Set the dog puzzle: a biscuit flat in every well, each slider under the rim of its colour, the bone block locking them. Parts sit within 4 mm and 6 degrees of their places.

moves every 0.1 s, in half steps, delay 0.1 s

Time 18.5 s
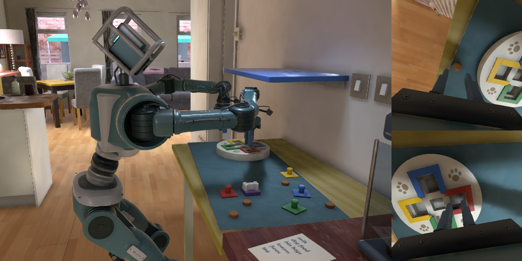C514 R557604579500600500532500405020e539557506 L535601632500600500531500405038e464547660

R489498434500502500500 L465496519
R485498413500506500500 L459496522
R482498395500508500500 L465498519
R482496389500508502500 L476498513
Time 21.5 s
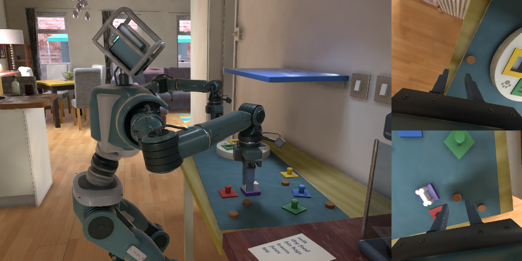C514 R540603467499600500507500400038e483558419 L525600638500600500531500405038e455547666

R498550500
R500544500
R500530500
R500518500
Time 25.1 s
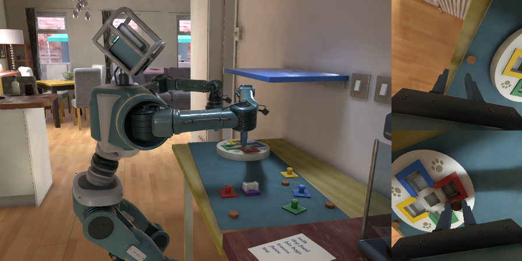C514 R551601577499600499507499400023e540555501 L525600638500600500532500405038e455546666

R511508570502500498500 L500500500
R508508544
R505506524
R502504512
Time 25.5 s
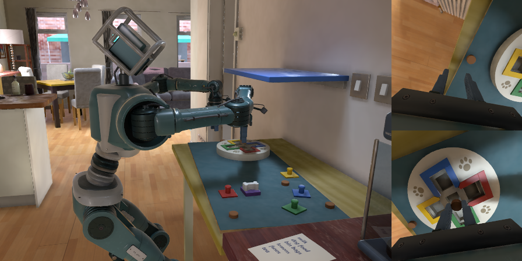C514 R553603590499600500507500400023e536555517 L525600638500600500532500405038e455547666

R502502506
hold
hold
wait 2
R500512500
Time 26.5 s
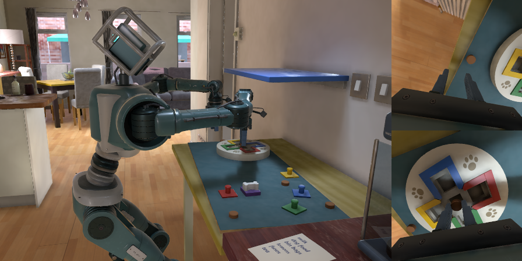C514 R553608592499600500507500400023e536557518 L525600638500600500532500405038e455547666

R500512500500500500510
R500506500500500500507
hold
hold
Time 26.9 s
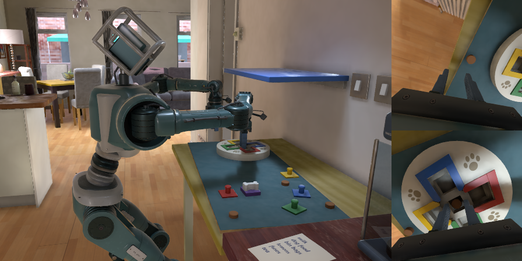C514 R553610592500600500507500400030e536559518 L525600638500600500532500405038e455547666

R500498500 L502500500
R500484500 L512500494
R500470498 L522498487
R505466482 L535498479
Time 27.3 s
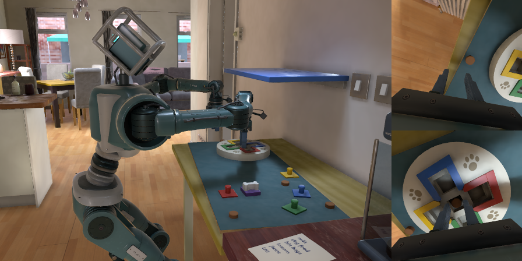C514 R553608592499600500507500400030e536558518 L526600637500600500532500405038e455547665

R510470460500500500508 L541500476
R519484427 L535504479
R526496403 L523504485
R530502389 L514504491
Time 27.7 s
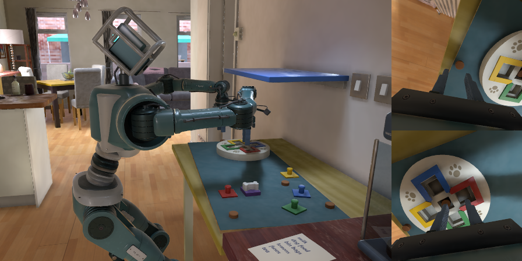C514 R556603581500600500507500400038e538556511 L533601633500600500532500405038e463547661

R530502387 L510504496
R530502389 L504504498
R530500389
R530496389
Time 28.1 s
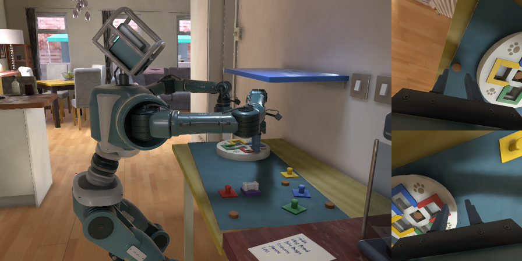C514 R562604558500600500507500400038e540557489 L535601632500600500532500405038e465547659

R532494389
R532494391
R532494391
R532492389
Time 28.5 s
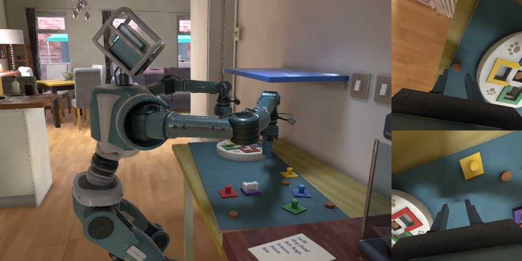C514 R569602535500600500507500400038e536558470 L535601632500600500532500405038e465547659

R532494391
R530496395
R526498405
R519502429
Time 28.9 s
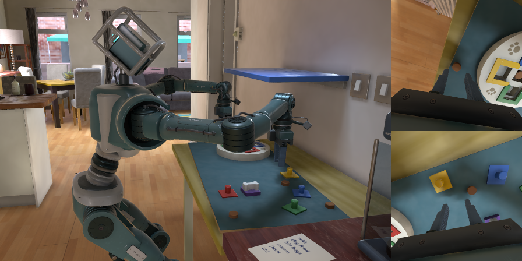C514 R575601513499600500507500400038e530558455 L535601632500600500532500405038e465547659

R512506453
R507506476
R506504488
R502502496
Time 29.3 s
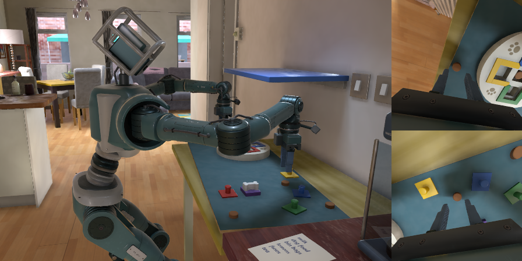C514 R578602504499600500507500400038e526559450 L535601632500600500532500405038e465547659

hold
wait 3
R500512500
R500528500
R498544500
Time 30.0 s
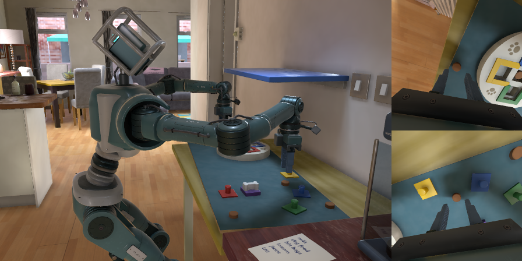C514 R578603504500600500507500400038e526559450 L535601632500600500532500405038e465547659

R500548500
R500542500
R500530500
R500518500
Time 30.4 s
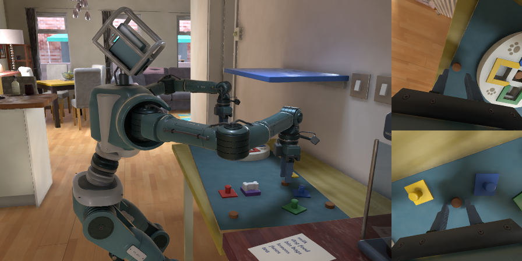C514 R578612504499600500507500400038e526562449 L535601632500600500532500405038e465547659

R500510500
hold
R500502500
R500500500500500500482
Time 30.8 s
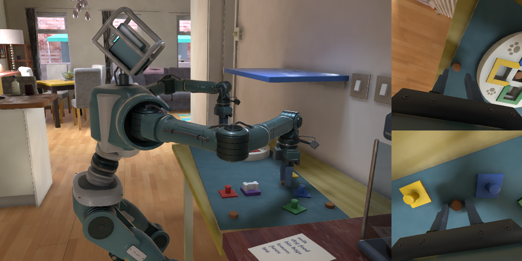C514 R578615504499600500507500400038e526563449 L535601632500600500532500405038e465547659

hold
hold
hold
R500498500
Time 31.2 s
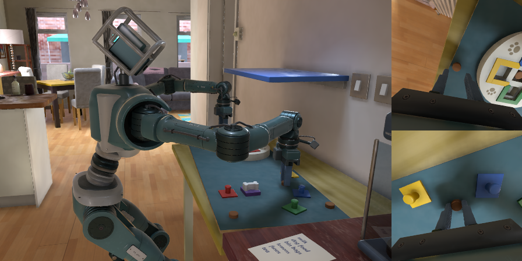C514 R578615504499600500507500400024e526563449 L535601632500600500532500405038e465547659

R498486502
R496470510500500500496
R485460535500496500500
R474458563500492500500e519482527
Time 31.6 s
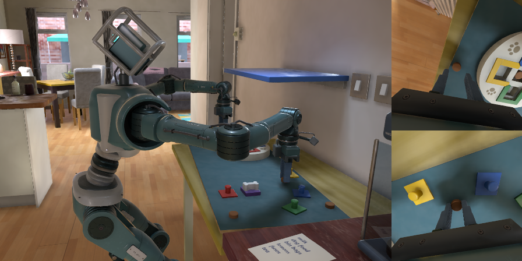C514 R577611505500600500507500400023e526562449 L535601632500600500532500405038e465547659

R465466585500490500500e528484541
R462476598500490500500e530490553
R458486602500490500500e530494559
R458486602500490500500
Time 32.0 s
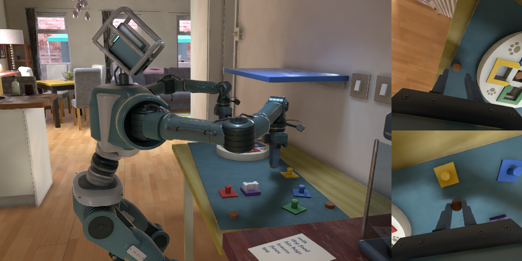C514 R570605523500600500514500401023e531559457 L535602632500600500532500405038e465547659

R458488602500490500500
R458492604500488500500
R460494604502488500500
R462494604502488502500
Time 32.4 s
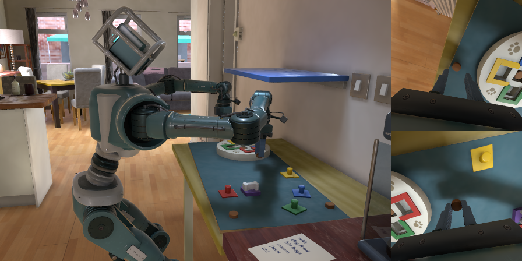C514 R561602544500600499522499402023e537558471 L535601632500600500532500405038e465547659

R470496605500490500500
R478500607500490500500
R492506600500490500500
R506506590502492500500
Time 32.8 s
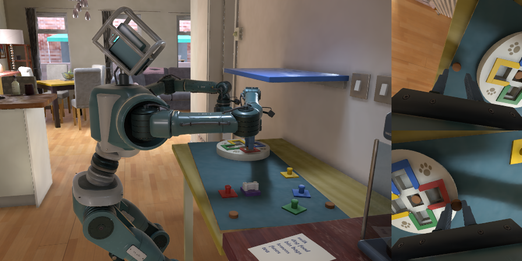C514 R555602566499600499529500404023e540557490 L535601632500600500532500405038e465547659

R513506566
R512506542502498498500
R509504522
R504504512500498500500
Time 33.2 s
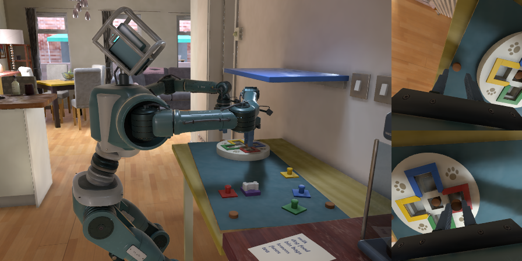C514 R557603578500600500532500405023e539557505 L535601632500600500532500405038e465547659

R502502504
hold
hold
hold
hold
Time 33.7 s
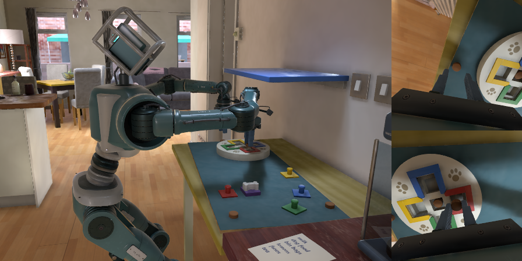C514 R557604579499600500533500405023e539557506 L535601632500600500532500405038e465547659

L500512500
R500502500 L500526500
R500510502 L500542500
R500520502 L500550500
R500526500 L500544500
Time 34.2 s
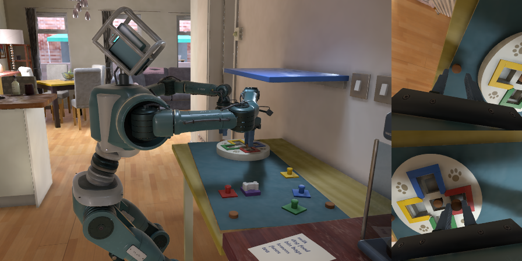C514 R557604579499600500532500405023e539558506 L535606632500600500532500405038e465549660

R500526500 L500530500
R500520500 L500518500
R500512500 L500512500
hold
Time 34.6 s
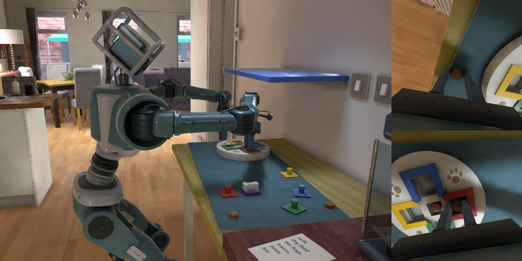C514 R557609579499600500532500405023e539560506 L535613632500600500532500405038e465553660

hold
R500500500500500500510 L500498500500500500482
R500500500500500500507
hold
